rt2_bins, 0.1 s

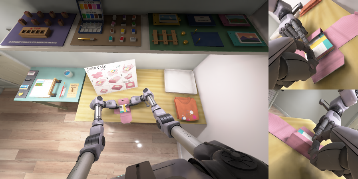R 418 -34 4, 1 43 -90, 5 90 43, 0, tips 33 78 94, 27 112 121, 5 40 64, -11 38 58, -27 36 55. L 428 131 10, -1 -17 -99, 6 98 -17, 0, tips 33 -78 94, 26 -110 121, 5 -40 64, -11 -38 58, -27 -36 55. Base. Camera 215 -14 928, 36 -9 -93, -24 -97 0

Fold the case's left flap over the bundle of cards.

0 129 130 128 117 133 128 255 128 128 128 128 128 128 128 128 128 128 128 128 128 128 128 128 128 128 128 128 128 255 128 128 128 128 128 128 128 128 128 128 128 128 128 128 128 128 128 128
